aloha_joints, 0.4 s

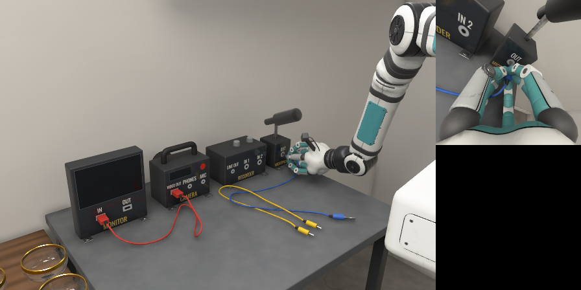R joints 43 82 77 -43 -55 123, 694 -395 48, 94 -12 -31, -21 -93 -29, 10, tips 0 -11 146, 11 -3 147, 8 10 147, -9 12 147, -12 -5 147. Torso joints 811. Base. Camera 34 603 573, 66 -65 -38, -70 -71 1
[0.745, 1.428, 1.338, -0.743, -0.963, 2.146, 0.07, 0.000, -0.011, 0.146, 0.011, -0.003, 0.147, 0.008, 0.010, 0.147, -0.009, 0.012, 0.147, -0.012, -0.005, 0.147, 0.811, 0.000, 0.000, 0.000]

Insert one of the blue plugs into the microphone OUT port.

[0.734, 1.443, 1.299, -0.743, -0.939, 2.163, 0.05, 0.000, 0.007, 0.134, -0.014, 0.004, 0.127, -0.009, -0.013, 0.127, 0.009, -0.012, 0.127, 0.016, 0.005, 0.127, 0.811, 0.000, 0.000, 0.000]
